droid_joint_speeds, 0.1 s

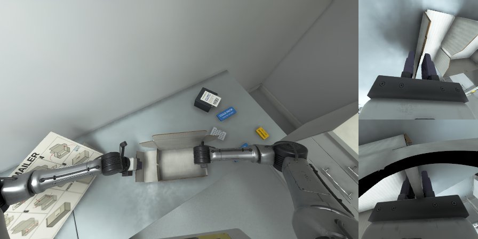R joints 40 36 -92 115 39 -93 85, 298 -150 29, 0 -21 -98, -1 -98 21, 19. L joints 53 58 -103 124 51 -50 74, 298 203 71, -1 -31 -95, -1 -95 31, 20. Torso joints 444. Base. Head -6 66. Camera 219 -6 790, 40 -4 -91, -11 -99 0

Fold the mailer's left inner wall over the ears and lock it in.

[0.00, 0.00, 0.00, 0.00, 0.00, 0.00, 0.00, 0.87, -0.01, -0.01, 0.00, -0.02, -0.01, 0.01, -0.01, 0.79, 0.000, 0.000, 0.000, 0.00, 0.00, 0.00]
